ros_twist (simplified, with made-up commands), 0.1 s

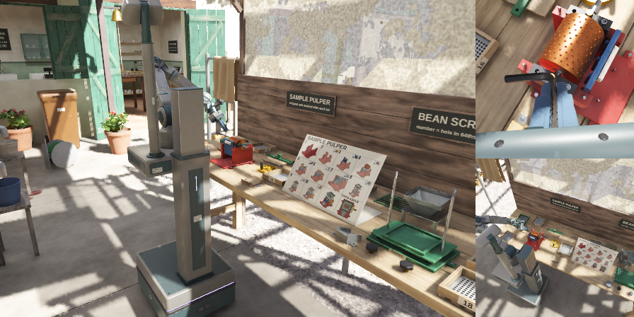R 114 -377 190, -47 -37 -80, -57 82 -5, 5. Base. Camera -1581 695 652, 78 -54 -31, -57 -82 0

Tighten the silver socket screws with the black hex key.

twist: {linear: {x: -0.043, y: 0.006, z: -0.027}, angular: {x: -0.03, y: 0.14, z: 0.06}}
gripper: {position: 0.000}
cmd_vel: {linear: {x: 0.000, y: 0.000}, angular: {z: 0.00}}
